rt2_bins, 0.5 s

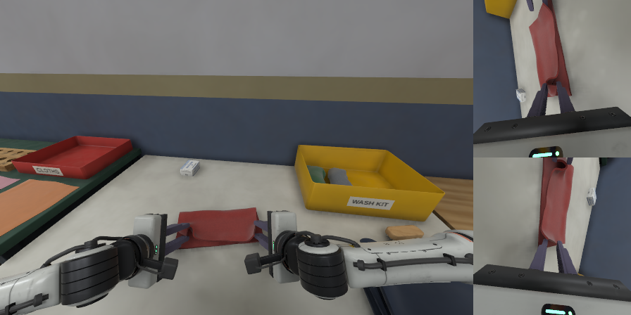R 506 -65 39, 75 23 -62, 63 0 77, 24. L 498 149 38, 75 -22 -62, -64 0 -77, 24. Base. Head 0 29. Camera 161 0 462, 88 0 -48, 0 -100 0

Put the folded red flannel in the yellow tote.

0 113 127 130 127 128 126 206 111 129 129 128 128 128 206 128 128 128 128 128
